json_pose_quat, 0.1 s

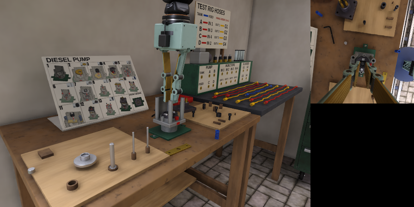R 606 -70 126, 5 -1 -100, -100 -3 -5, 18. Camera 141 435 283, 71 -65 -26, -68 -74 1
{"arm": {"position": [0.606, -0.070, 0.126], "rotation": [0.016, -0.718, 0.696, -0.020], "gripper": 0.018}}

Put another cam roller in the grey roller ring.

{"arm": {"position": [0.608, -0.045, 0.164], "rotation": [0.015, -0.751, 0.660, -0.016], "gripper": 0.029}}
